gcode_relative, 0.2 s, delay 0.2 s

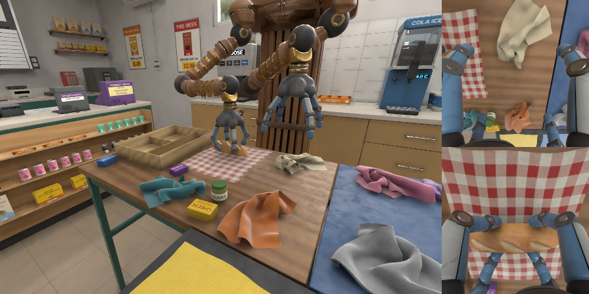R 495 -68 52, 0 0 -100, 71 71 0, 79, tips 0 -50 177, 49 -1 177, 0 49 178, -49 -1 178. L 520 216 199, 0 0 -100, -71 71 0, 195, tips 0 110 179, 110 0 179, 0 -110 179, -110 0 179. Base. Camera 1256 401 391, -77 -53 -36, -56 83 -2

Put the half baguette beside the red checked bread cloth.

T1 G91 G1 X-0.3 Y-0.1 Z-8.3 A0.0 B0.0 C0.0 S76.1
